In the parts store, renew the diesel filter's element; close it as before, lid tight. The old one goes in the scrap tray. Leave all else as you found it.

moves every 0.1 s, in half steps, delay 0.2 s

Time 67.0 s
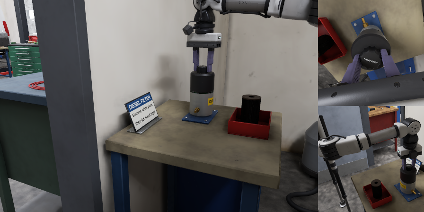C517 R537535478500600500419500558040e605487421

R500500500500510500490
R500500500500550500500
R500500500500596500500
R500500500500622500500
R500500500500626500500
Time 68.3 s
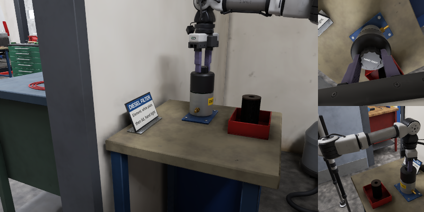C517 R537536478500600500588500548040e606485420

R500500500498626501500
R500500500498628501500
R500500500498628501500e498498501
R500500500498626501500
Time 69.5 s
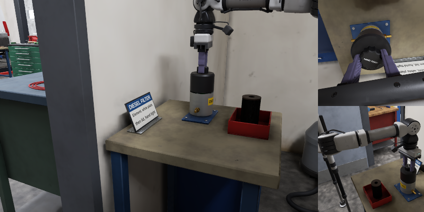C517 R537536478500600500462501408040e605482419

R500500500498500501510
hold
hold
hold
R499500498500490500500
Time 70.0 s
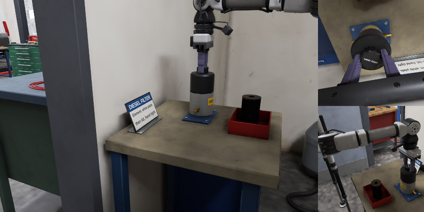C517 R537536478500600500461500408047e605482419

R499500498500450500500
R500500500500404500500
R502500499500380500500
R500500500500374500500
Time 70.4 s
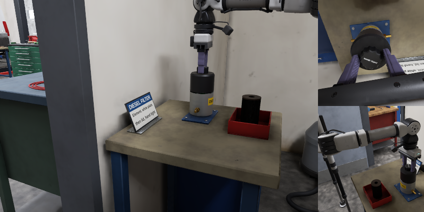C517 R537536478500600500482500402050e605482420

R500500500500372500500
R500500500500372500500
R500500500500374500500
R500500500500374500500
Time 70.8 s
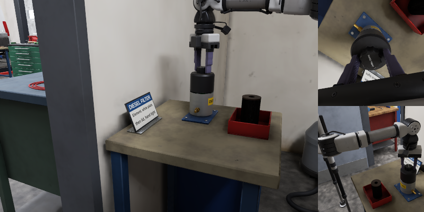C517 R537536478500600500566500425050e605484420

R500500500500374500500
R500500500500372500500
R500500500499372503500
R500500500499374503500
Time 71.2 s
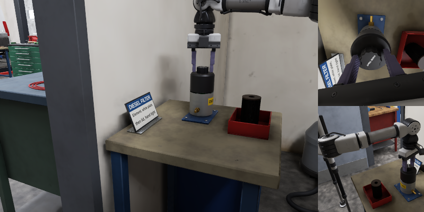C517 R537536478501600500600499504050e605485420

R501500502500374500500
R500500500502374499500
R498500501500374500500
R500500500500374500500
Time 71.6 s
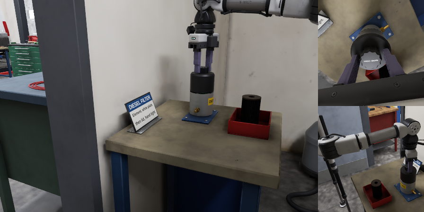C517 R537536478500600500559500581050e605486420

R500500500500372500500
R500500500500372500500
R500500500498374501500
R500500500498382501460
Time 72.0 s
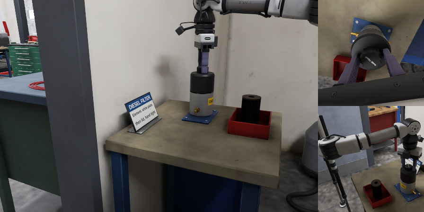C517 R537536478500600500474500596050e605487420

R500500500501422502460
R500500500501468502460
hold
R500500500500500500460
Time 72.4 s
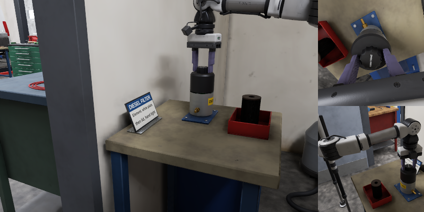C517 R537536478500600500419500559050e606488421

R500500500500500500490
R500500500499510498490
R500500500499550498490
R500500500499596498500
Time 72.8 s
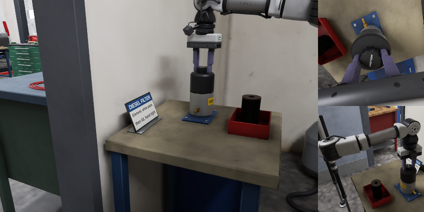C517 R537536478499600500419500559041e605488421

R500500500499620498500
R500500500499626498500
R500500500499628498500e497500499
R500500500499628498500
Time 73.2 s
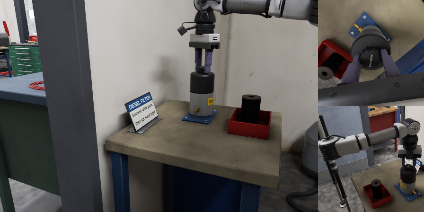C517 R537536478499600500472499596041e606487420

R500500500497626499500
R500500500497626499500
R500500500497628499500
R500500500497628499500
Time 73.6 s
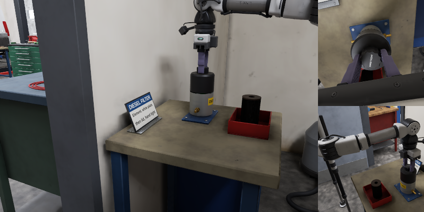C517 R537536478500600501566499575041e606486420

R500500500498626501500
R500500500498626501500
R500500500498628501500
R500500500498628501500
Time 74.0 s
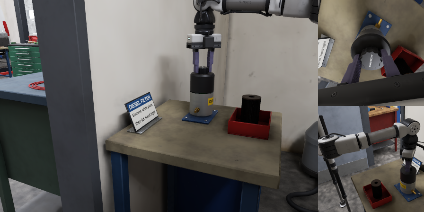C517 R537536478500600501600500506041e606485420

R500500500498626501500e500500500
R500500500498626501500
R500500500498626501500
R500500500500628500500
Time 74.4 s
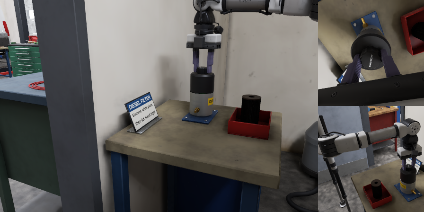C517 R537536478500600500567500426041e605484420

R500500500500628500500
R500500500500618500500
R500500500500576500500
R500500500500532500500
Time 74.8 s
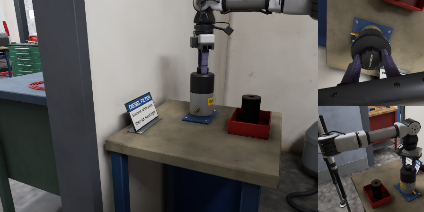C517 R537536478500600500483500401041e605482420

hold
hold
R500500500500500500510
hold
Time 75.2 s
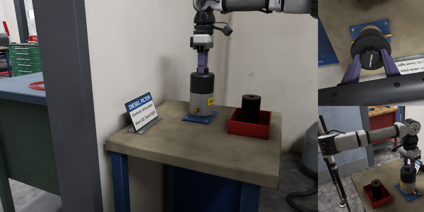C517 R537536478500600500461500408041e605482420

hold
hold
hold
hold
R500500500500492500500
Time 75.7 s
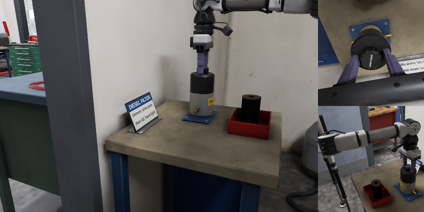C517 R537536478500600500461500408051e605482420

R502500499500452500500
R502500499500410500500
R500500500500386500500
R498500501501380502500
R498500501501380502500
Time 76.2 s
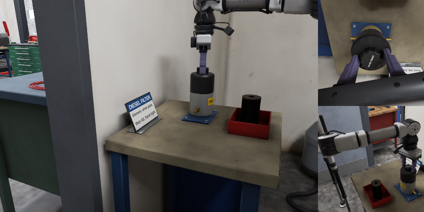C517 R537536478500600500501500400051e605483420

R500500500500380500500
R500500500500380500500
R500500500500380500500
R500500500500382500500
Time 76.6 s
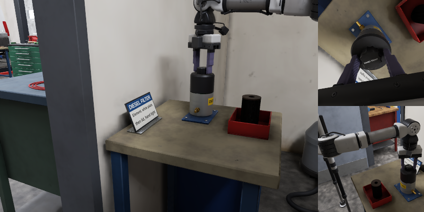C517 R537536478500600500576500435051e605484420

R500500500500380500500
R500500500500380500500
R500500500500380500500
R500500500501380502500
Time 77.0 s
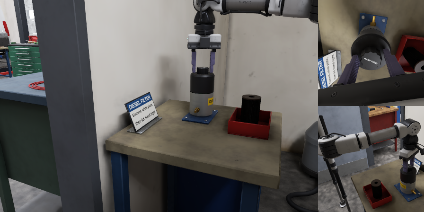C517 R537536478500600500599500514051e605486420

R500500500501380502500
R500500500500382500500
R500500500500382500500
R500500500500380500500
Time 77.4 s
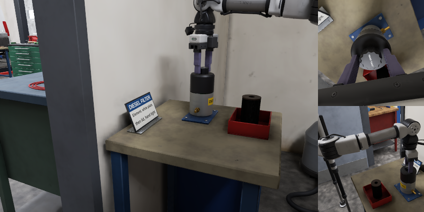C517 R537536478500600500555500584051e605486420

R500500500500380500500
R500500500500380500500
R500500500500388500460
R500500500500428500460
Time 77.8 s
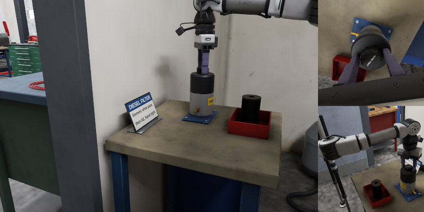C517 R537536478500600500474500597051e605487421

R500500500500470500460
hold
hold
hold
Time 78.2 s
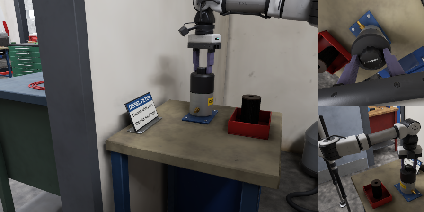C517 R537536478500600500436500577051e605488421

R500500500500500500460
hold
R500500500500508500500
R500500500500548500500
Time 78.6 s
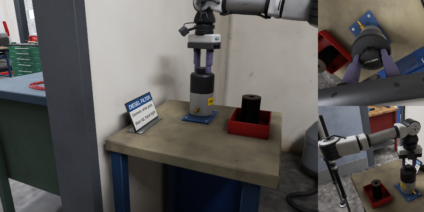C517 R537536478500600500436500577041e605488421

R500500500500592500500
R500500500500616500500
R500500500500620500500
R500500500500620500500e501504502
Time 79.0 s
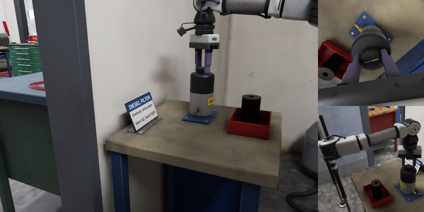C517 R537536478500600500483500599041e605487420

R500500500500620500500
R500500500500622500500
R500500500500622500500
R500500500500622500500
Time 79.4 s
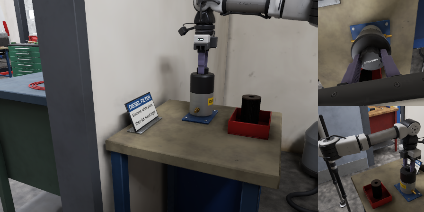C517 R537537478500600500555500584041e606487421

R500500500500620500500
R500500500499620498500
R500500500499620498500
R500500500500622500500
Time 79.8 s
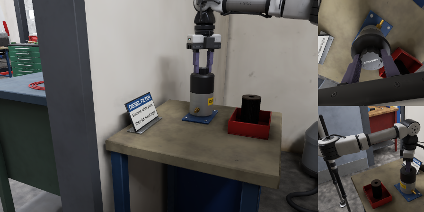C517 R537537478500600500599500514041e606486420

R500500500498622501500
R500500500498622501500
R500500500498620501500
R500500500498620501500
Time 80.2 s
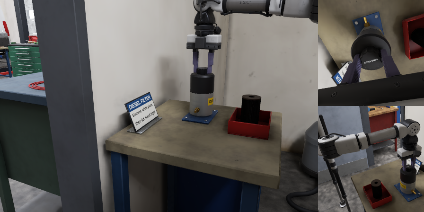C517 R537537478500600501575500434041e606485420

R500500500498618501500
R500500500498602501500
R500500500498580501500
R500500500498558501500
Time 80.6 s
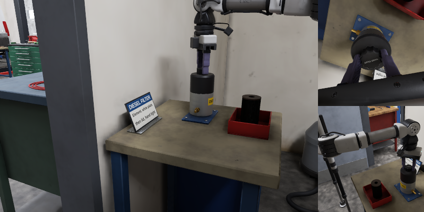C517 R537537478500600501494501400041e606483420

R500500500498542501500
R500500500498524501500
hold
hold
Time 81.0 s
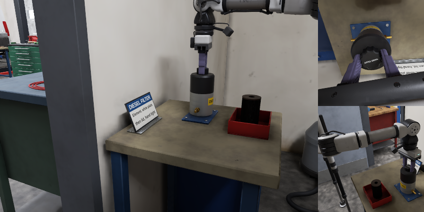C517 R537537478500600500466500406041e606483420

R500500500500504500535
hold
hold
hold
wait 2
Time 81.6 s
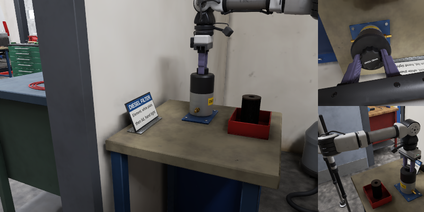C517 R537537478500600500464500407050e606483420

hold
hold
R500494500
R500464500
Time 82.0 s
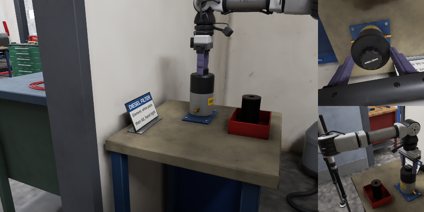C517 R537537478500600500463500407075e606483420

R501430497
R503410485500490500500
R511406472500478500500
R515406463500468500500
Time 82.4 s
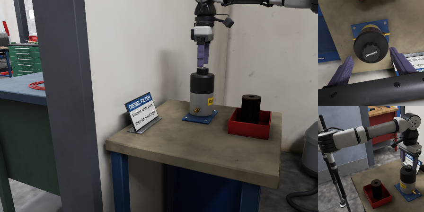C517 R537525477500600500465500406075e605477419

R516412461500466500500
R511442472499476498500
hold
hold
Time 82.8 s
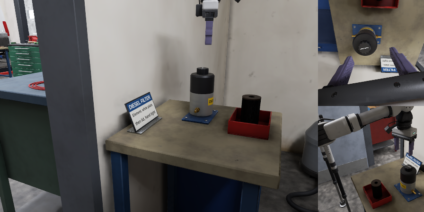C517 R540508470500600501485501401075e610468416

hold
hold
hold
hold
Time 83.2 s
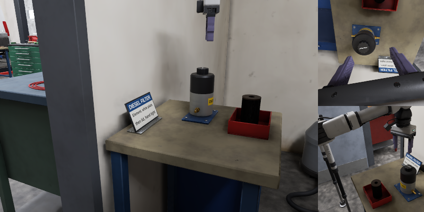C517 R540508470500600500486500401075e609468416

hold
hold
hold
hold
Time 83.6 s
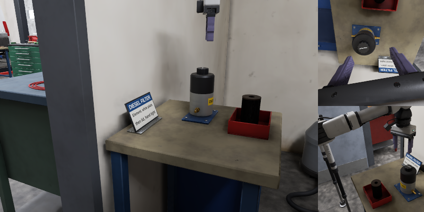C517 R540508470500600500486500401075e609468416

hold
hold
hold
hold
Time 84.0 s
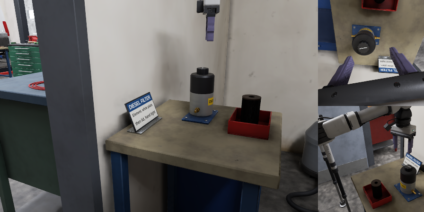C517 R540508470500600500486500401075e609468416

done
